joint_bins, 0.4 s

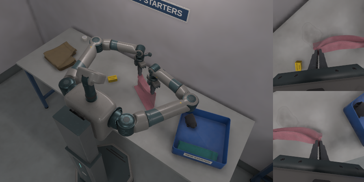R joints 89 36 -85 116 -90 95 -72, 539 -143 214, 2 -1 -100, -48 -88 0, 6. L joints 94 20 -93 90 93 -87 41, 645 53 215, 2 -1 -100, -48 -88 0, 6. Torso joints 755. Base. Camera -426 -640 1565, 52 35 -78, 58 -81 2

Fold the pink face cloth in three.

116 130 120 113 107 118 111 15 115 117 123 104 116 142 116 14 131 128 128 128
